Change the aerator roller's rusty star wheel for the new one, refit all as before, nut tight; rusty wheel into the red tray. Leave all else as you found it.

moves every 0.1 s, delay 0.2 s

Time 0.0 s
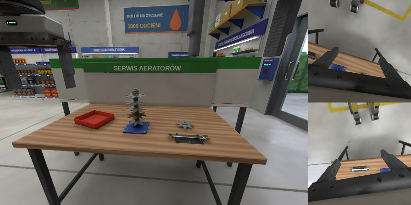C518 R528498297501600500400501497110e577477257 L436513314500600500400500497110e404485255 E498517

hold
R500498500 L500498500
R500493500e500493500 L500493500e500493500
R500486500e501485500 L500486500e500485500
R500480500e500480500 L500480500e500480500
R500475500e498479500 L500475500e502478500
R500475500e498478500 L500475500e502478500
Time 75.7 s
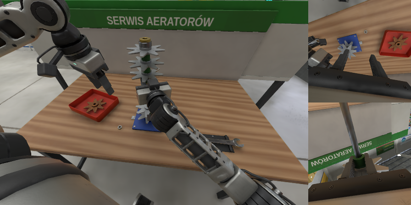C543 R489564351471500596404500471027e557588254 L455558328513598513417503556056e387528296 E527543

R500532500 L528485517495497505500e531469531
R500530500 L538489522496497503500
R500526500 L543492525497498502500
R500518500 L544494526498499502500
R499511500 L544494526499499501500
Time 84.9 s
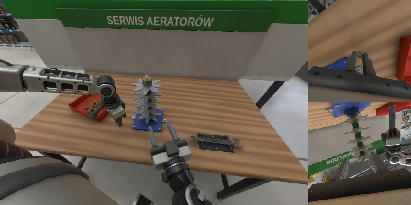C543 R502586311471500596404500471058e575601217 L458609331500600500430500571018e393532305 E527543

L527445486499477500500
L529444495500476500500
L531444503500475500500
L532444509499475500500
L532445511499475500500e532469516
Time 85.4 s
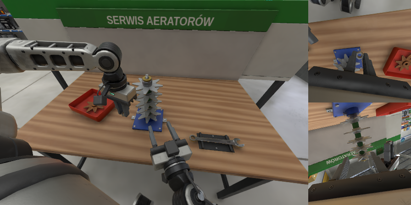C543 R502586311471500596404500471058e575601217 L472579323500600501407499536018e402521313 E527543

L531446512500475499500e532468511
L528453514500476499500e529472508
L522465518500477500500
L515481525500476500500
L508497533501476500500
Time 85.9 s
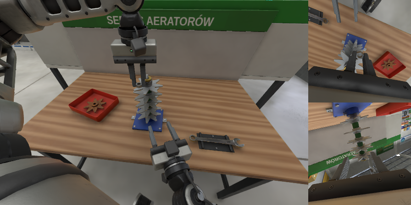C543 R502586311471500596404500471058e575601217 L488552330500600500400500490018e419507319 E527543

L502507536501478500500
L500512533500481500500
L499513524500487500500
L499513513501493500500
L499510505
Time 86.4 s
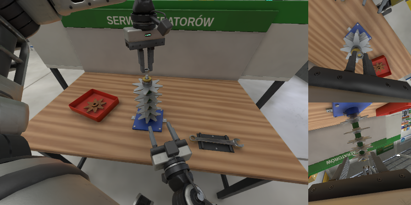C543 R502587311471500596404500471058e575601217 L491552346500600499412499452018e424508322 E527543

hold
hold
hold
L501503499
L501506499
